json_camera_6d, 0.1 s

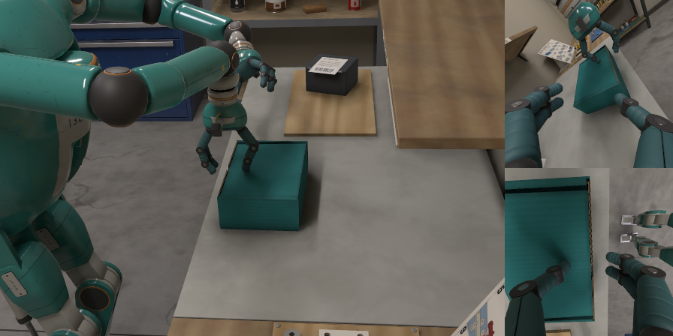R -50 -7 1477, 5 87 49, -99 -2 14, 51, tips 0 -36 145, 12 33 146, -12 33 146. L 1 -165 1627, 16 73 -67, -69 57 46, 75, tips 0 47 145, 12 -46 147, -12 -46 146. Base. Camera 1602, -6 -87 -49
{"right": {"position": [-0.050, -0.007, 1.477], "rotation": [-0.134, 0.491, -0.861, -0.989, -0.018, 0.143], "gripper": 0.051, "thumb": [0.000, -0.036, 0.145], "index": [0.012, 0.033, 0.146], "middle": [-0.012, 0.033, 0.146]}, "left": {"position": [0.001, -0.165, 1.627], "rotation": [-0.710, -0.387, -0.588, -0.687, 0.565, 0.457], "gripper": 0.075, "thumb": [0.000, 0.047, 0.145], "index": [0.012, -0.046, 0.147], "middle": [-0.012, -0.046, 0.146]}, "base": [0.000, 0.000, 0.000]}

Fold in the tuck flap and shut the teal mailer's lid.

{"right": {"position": [-0.049, -0.020, 1.469], "rotation": [-0.155, 0.490, -0.858, -0.987, -0.032, 0.160], "gripper": 0.029, "thumb": [0.000, -0.023, 0.145], "index": [0.012, 0.021, 0.146], "middle": [-0.012, 0.021, 0.146]}, "left": {"position": [0.009, -0.174, 1.649], "rotation": [-0.636, -0.282, -0.718, -0.736, 0.499, 0.456], "gripper": 0.053, "thumb": [0.000, 0.034, 0.145], "index": [0.012, -0.034, 0.147], "middle": [-0.012, -0.033, 0.146]}, "base": [0.000, 0.000, 0.000]}
